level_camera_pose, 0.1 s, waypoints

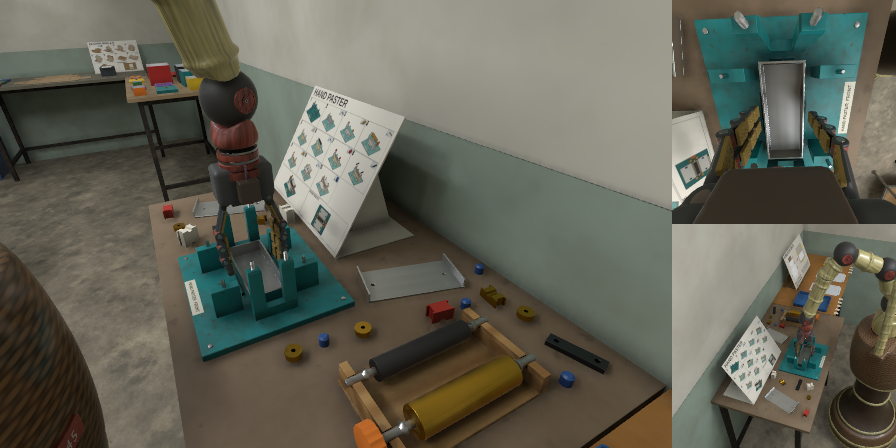R -158 379 564, 0 100 -1, -89 0 -46, 78. Base. Camera 433, -2 49 87, 100 3 0
R461595391500600499411500454078 B500500500

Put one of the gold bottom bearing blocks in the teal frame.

R459578399500600500418500442036
